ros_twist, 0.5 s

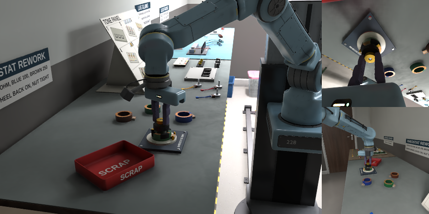R 488 -445 68, 0 -1 -100, -45 -89 1, 22. Camera 1278 -254 405, -91 -21 -35, -22 98 -2

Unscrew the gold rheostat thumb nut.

twist: {linear: {x: 0.011, y: -0.002, z: 0.000}, angular: {x: 0.01, y: 0.00, z: 1.01}}
gripper: {position: 0.000}
